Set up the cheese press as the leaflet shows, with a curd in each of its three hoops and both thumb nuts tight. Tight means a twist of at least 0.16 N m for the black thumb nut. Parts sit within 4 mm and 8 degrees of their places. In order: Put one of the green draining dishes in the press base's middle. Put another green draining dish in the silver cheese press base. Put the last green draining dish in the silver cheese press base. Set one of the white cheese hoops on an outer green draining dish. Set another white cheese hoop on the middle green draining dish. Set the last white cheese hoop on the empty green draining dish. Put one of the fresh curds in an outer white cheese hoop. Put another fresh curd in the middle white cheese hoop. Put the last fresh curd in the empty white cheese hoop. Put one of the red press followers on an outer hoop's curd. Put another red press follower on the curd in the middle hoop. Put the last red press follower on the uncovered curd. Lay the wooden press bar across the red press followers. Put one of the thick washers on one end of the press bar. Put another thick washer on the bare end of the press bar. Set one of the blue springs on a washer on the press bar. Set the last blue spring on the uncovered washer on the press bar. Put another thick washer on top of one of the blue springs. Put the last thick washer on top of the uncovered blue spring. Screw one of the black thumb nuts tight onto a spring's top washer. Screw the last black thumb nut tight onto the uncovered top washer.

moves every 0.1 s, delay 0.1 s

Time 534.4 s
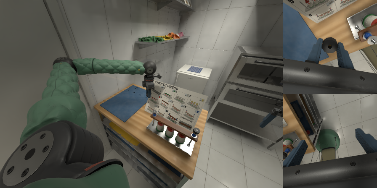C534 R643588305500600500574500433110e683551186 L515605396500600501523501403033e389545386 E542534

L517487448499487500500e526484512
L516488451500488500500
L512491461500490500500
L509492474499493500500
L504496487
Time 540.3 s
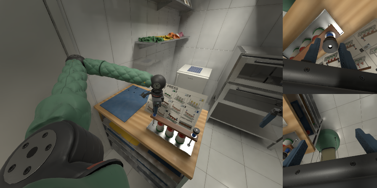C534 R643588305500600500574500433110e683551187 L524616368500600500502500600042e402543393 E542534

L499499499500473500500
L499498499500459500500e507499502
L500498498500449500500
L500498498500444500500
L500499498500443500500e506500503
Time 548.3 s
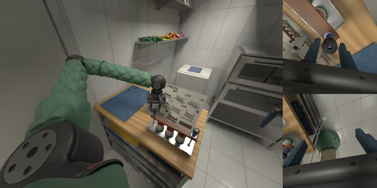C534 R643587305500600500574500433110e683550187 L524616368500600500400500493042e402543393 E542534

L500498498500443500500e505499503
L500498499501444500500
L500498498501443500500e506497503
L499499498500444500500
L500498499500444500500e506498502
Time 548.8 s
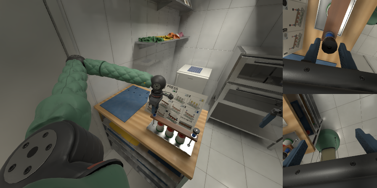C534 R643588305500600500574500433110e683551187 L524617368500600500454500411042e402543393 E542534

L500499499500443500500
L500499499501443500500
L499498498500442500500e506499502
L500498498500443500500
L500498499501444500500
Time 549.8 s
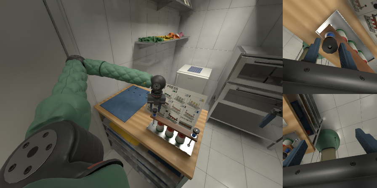C534 R643588305500600500574500433110e683551186 L524617368500600500600500503042e401544393 E542534

L500498499500453500500
L500498498501462500500
L500498498500473500500
L500499498500483500483
hold
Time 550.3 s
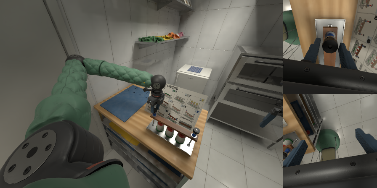C534 R643587305500600500574500433110e683551187 L524616368500600500574500567042e401543393 E542534

L500499499500498500500
L500498499
hold
hold
L499498499500508500500
L499498499500523500500e507498502
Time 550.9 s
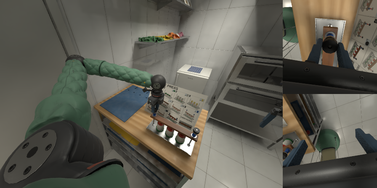C534 R643587305500600500574500433110e683551187 L524616368500600500572500570033e401543393 E542534

L499498499500538500500
L500498499500549500500
L500498499500555500500e506499503
L500498499500557500500
L500498499500557500500e505499503
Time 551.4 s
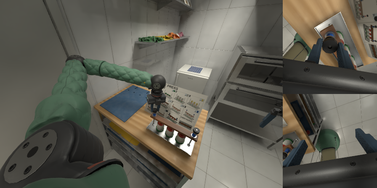C534 R643588305500600500574500433110e683551187 L524616368500600500600500507033e401544393 E542534

L500498499500556500500
L500498499500556500500e506497502
L500498499500557500500
L500498499500557500500
L500498498500557500500e505500503
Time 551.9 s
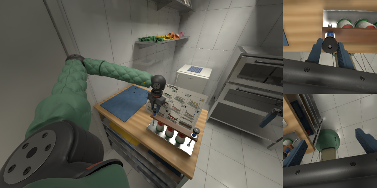C534 R643587305500600500574500433110e683551187 L524616368500600500558500419033e402543393 E542534

L500498498500556500500
L501498498500556500500e506498503
L501498498500556500500
L501498498500557500500e505499503
L500498498500557500500
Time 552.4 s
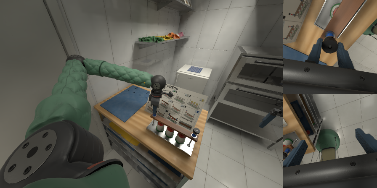C534 R643588305500600500574500433110e683551186 L524617368500600500459500409033e402544393 E542534

L500498498500556500500e506498502
L500498498500557500500
L500498497500557500500
L500498497500557500500e505500503
L500498497500557500500
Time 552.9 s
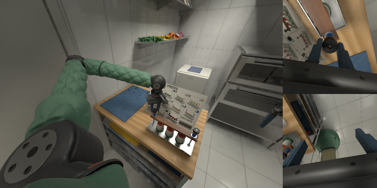C534 R643588305500600500574500433110e683551186 L524617368500600500401500488033e401544392 E542534

L500498497500556500500e508498502
L500498497500556500500
L500498497500556500500e507499502
L499498498500555500500
L499498498500552500500
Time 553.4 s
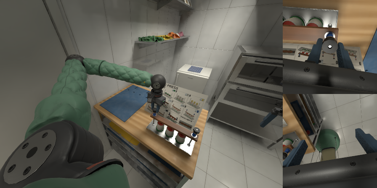C534 R642587305500600500574500433110e683550186 L524616368500600500439500579033e401543392 E542534

L499498498500543501500e506499504
L499498498500530500500
L499498498500515500500
hold
hold
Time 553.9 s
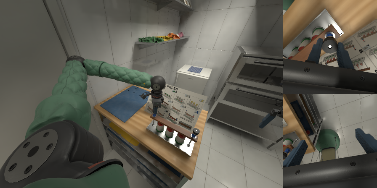C534 R642589305500600500574500433110e683551186 L524618368501600500501500600033e401545392 E542534

hold
L499498498500500501510
L499498498500500501509
hold
L500498498500499500500
L500499499500492500500
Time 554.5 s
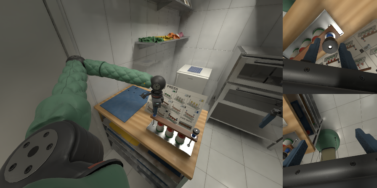C534 R642588305500600500574500433110e683551186 L524617368500600500502500600043e401544393 E542534

L500499499500476500500
L500499499500461500500e506498502
L500499499500451500500
L500498499500445500500
L499498498500445500500e507499502
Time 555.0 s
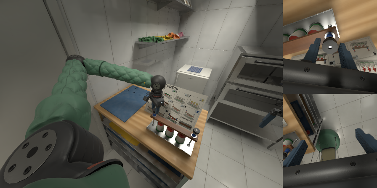C534 R643588305500600500574500433110e683551187 L524617368500600500453500588042e401543393 E542534

L499499498500443500500
L500498498500443500500
L500499499500443500500e506499503
L500498499500443500500
L500498499501443500500
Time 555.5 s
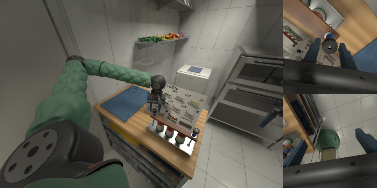C534 R643588305500600500574500433110e683551187 L524617368500600500400500506042e401544393 E542534

L500499498501444500500e505499503
L500499498500443500500
L500498498500443500500e506497502
L500498499500444500500
L500498499500444500500
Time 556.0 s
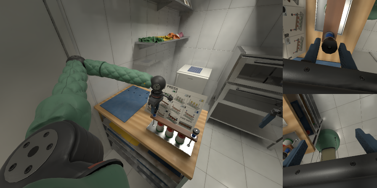C534 R643588305500600500574500433110e683551186 L524617368500600500444500417042e402544393 E542534

L500498499500444500500e504500503
L499499498500443500500
L499499498501443500500e506499503
L500499498501443500500
L501498499500444500500e505498503
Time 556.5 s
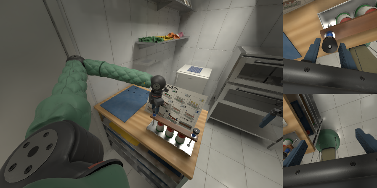C534 R643588305500600500574500433110e683551186 L524617368500600500544500410042e401544393 E542534

L500499499500444500500
L500498499500444500500e506499502
L500498498500443500500
L500498498500444500500e506498502
L499499498500445500500
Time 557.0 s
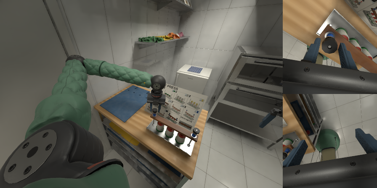C534 R643588305500600500574500433110e683551187 L524617368500600500600500490042e401544393 E542534

L499499499500451500500
L500498499500460500500
L500498499500471500500e507498503
L500499498500483500483
L500499498
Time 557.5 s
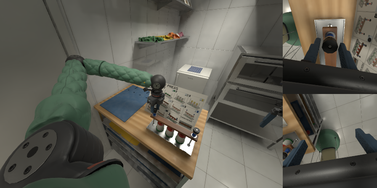C534 R643588305500600500574500433110e683551187 L524617368500600500576500565042e401544392 E542534

L500499498500498501500
hold
L500499498500506500500
L500499498500522500500
L499499498500537500490e506499502
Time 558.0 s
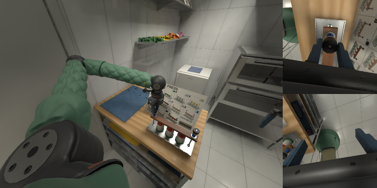C534 R643588305500600500574500433110e683551186 L524617368500600500574500568033e401544393 E542534

L500499498500549500500
L500499498500554500500
L500499498500557500500e504499503
L500499498500557500500
L500499498500557500500
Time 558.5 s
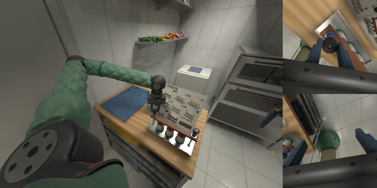C534 R643588305500600500574500433110e683551186 L524617368500600500599500489033e402544393 E542534

L500499498500556500500e506498502
L500499498500557500500
L500499498500557500500
L500499498500557500500e504501503
L500499498500556500500
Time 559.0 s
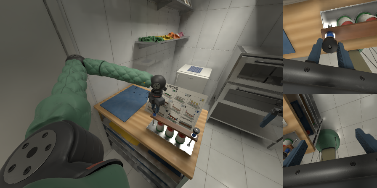C534 R643587305500600500574500433110e683551187 L524616368500600500541500409033e401543393 E542534

L500499498500556500500e506497502
L500499498500557500500
L500499498500556500500
L500499498500557500500e505501503
L500499498500556500500
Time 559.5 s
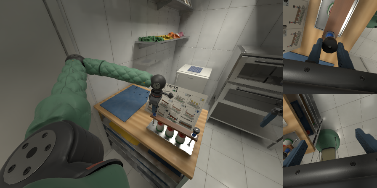C534 R643587305500600500574500433110e683550187 L524616368500600500443500418033e401543392 E542534

L500499498500556500500e506499503
L500499498500557500500
L500499498500557500500e508498502
L500499498500557500500
L500499498500556500500
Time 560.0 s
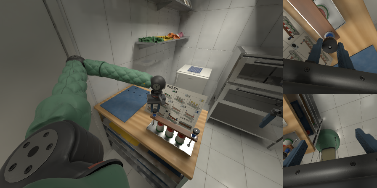C534 R643588305500600500574500433110e683551186 L524617368500600500400500507033e401544392 E542534

L500499498500556500500e507499503
L500499498500556500500
L500499498500557500500e506499503
L500499498500553500500
L499499498500545500500
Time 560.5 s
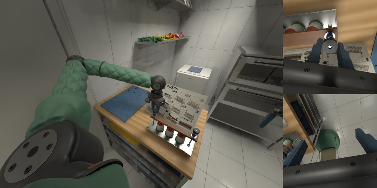C534 R643588305500600500574500433110e683551186 L524617368500600500454500589033e401544393 E542534

L499499498500532500500e506498502
L499499498500517500500
hold
hold
L500499498500500500510
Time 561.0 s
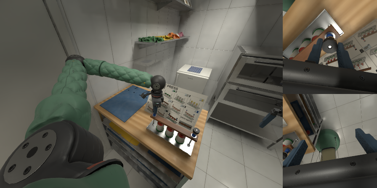C534 R643588305500600500574500433110e683551186 L524617368500600500502500600033e401543393 E542534

L500499498500500500509
hold
hold
L500498499500498500500
L500498499500486500500
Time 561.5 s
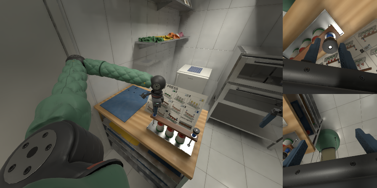C534 R643588305500600500574500433110e683551187 L524617368500600500502500600042e402543393 E542534

L499498499500470500500
L499499498500457500500
L500499498500448500500e506499503
L500498499500445500500
L500498499501443500500e508497502
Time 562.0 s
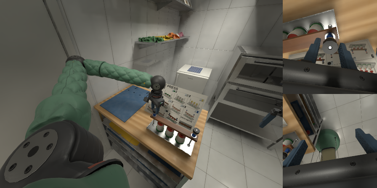C534 R643588305500600500574500433110e683551187 L524618368500600500447500585042e401544393 E542534

L500499498500444500500
L501498498500444500500
L500497499500443500500e506498503
L499499499500444500500
L499499499500444500500e506497502
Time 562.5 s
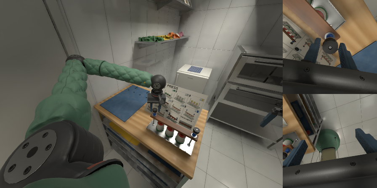C534 R643587305500600500574500433110e683551187 L524616368500600500400500497042e402543393 E542534

L499499498500444500500
L500498498500443500500
L500498498500443500500e505501503
L500499499500444500500
L500499499501444500500e506498503
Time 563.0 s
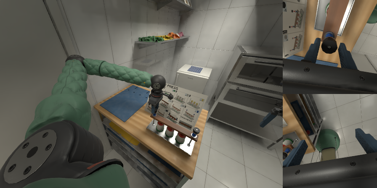C534 R643587305500600500574500433110e683551187 L524617368500600500451500413042e401544393 E542534

L500499499501444500500
L500497499500444500500e506498502
L500498498500442500500
L500499498500442500500
L500499498500443500500e505500503
